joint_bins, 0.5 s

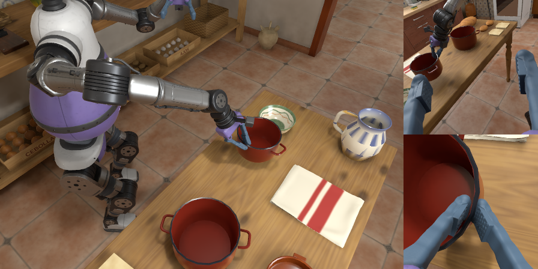R joints -57 136 30 90 -98 36 103, 632 -405 138, 53 -13 -84, -69 -64 -34, 3. L joints 53 28 -25 105 -68 75 -32, 454 60 377, -10 -97 -21, -99 9 5, 100. Torso joints 223. Camera 412 -1015 868, 8 67 -73, 99 -12 0

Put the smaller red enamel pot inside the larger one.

178 87 109 158 125 161 124 1 128 128 128 128 128 128 128 255 128
